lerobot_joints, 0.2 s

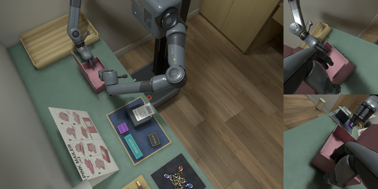R joints 68 66 -102 92 -42 35 92, 484 -130 821, 1 0 -100, 1 100 0, 22, tips 16 26 123, 25 65 124, 6 65 124, -13 40 65. L joints 57 70 -75 98 -61 49 99, 487 120 904, 14 -2 -99, 16 99 0, 54, tips 17 -12 124, 27 -81 124, 6 -82 124, -13 -40 67. Torso joints 667. Base. Camera 685 800 2063, -25 -37 -90, -82 57 -1
{"right_j1.pos": 67.6, "right_j2.pos": 65.6, "right_j3.pos": -101.8, "right_j4.pos": 91.8, "right_j5.pos": -42.1, "right_j6.pos": 34.6, "right_j7.pos": 92.5, "right_grip.pos": 23, "right_thumb_x.pos": 16.5, "right_thumb_y.pos": 25.9, "right_thumb_z.pos": 123.5, "right_index_x.pos": 25.1, "right_index_y.pos": 64.7, "right_index_z.pos": 123.8, "right_middle_x.pos": 5.6, "right_middle_y.pos": 64.8, "right_middle_z.pos": 123.8, "right_ring_x.pos": -13.1, "right_ring_y.pos": 40.0, "right_ring_z.pos": 64.5, "left_j1.pos": 56.7, "left_j2.pos": 70.4, "left_j3.pos": -74.6, "left_j4.pos": 98.2, "left_j5.pos": -60.6, "left_j6.pos": 48.8, "left_j7.pos": 98.8, "left_grip.pos": 56, "left_thumb_x.pos": 17.1, "left_thumb_y.pos": -11.7, "left_thumb_z.pos": 123.6, "left_index_x.pos": 26.7, "left_index_y.pos": -81.4, "left_index_z.pos": 124.3, "left_middle_x.pos": 5.6, "left_middle_y.pos": -82.4, "left_middle_z.pos": 124.4, "left_ring_x.pos": -13.1, "left_ring_y.pos": -40.0, "left_ring_z.pos": 66.7, "t1.pos": 666.6, "forward.pos": 0.0, "left.pos": 0.0, "turn_left.pos": 0.0}

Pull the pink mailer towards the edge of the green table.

{"right_j1.pos": 66.7, "right_j2.pos": 64.8, "right_j3.pos": -101.7, "right_j4.pos": 90.3, "right_j5.pos": -41.3, "right_j6.pos": 35.4, "right_j7.pos": 91.8, "right_grip.pos": 26, "right_thumb_x.pos": 16.6, "right_thumb_y.pos": 25.8, "right_thumb_z.pos": 123.5, "right_index_x.pos": 25.1, "right_index_y.pos": 67.6, "right_index_z.pos": 124.8, "right_middle_x.pos": 5.6, "right_middle_y.pos": 66.8, "right_middle_z.pos": 124.8, "right_ring_x.pos": -13.1, "right_ring_y.pos": 41.0, "right_ring_z.pos": 68.3, "left_j1.pos": 58.5, "left_j2.pos": 70.5, "left_j3.pos": -72.5, "left_j4.pos": 94.0, "left_j5.pos": -55.7, "left_j6.pos": 60.5, "left_j7.pos": 88.9, "left_grip.pos": 56, "left_thumb_x.pos": 17.2, "left_thumb_y.pos": -11.5, "left_thumb_z.pos": 123.6, "left_index_x.pos": 26.4, "left_index_y.pos": -81.7, "left_index_z.pos": 124.3, "left_middle_x.pos": 5.6, "left_middle_y.pos": -82.7, "left_middle_z.pos": 124.3, "left_ring_x.pos": -13.2, "left_ring_y.pos": -39.9, "left_ring_z.pos": 66.7, "t1.pos": 666.0, "forward.pos": 0.1, "left.pos": 0.0, "turn_left.pos": 0.0}
